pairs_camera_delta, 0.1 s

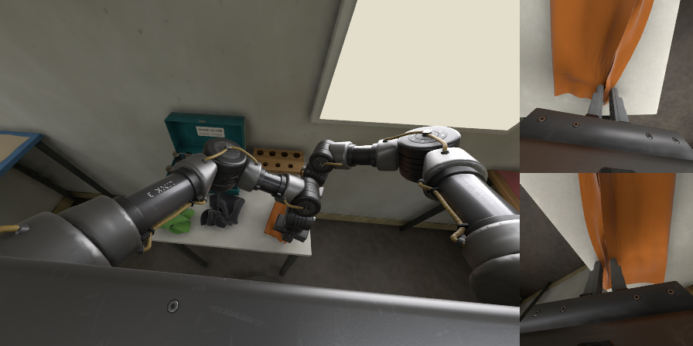R 178 118 806, -4 56 83, -92 -34 18, 15. L 101 239 721, -5 55 83, 92 36 -18, 12. Base. Head 5 55. Camera 741, 0 -57 -82

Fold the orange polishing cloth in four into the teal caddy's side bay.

R: position x=+3 y=+2 z=+1 grip=-3 | L: position x=+1 y=+3 z=+3 rotation rx=-0.5 ry=+0.0 rz=+0.0 grip=-3 | base forward=+0 left=+0 turn_left=+0.0 | head pan=+0.1 tilt=+0.0
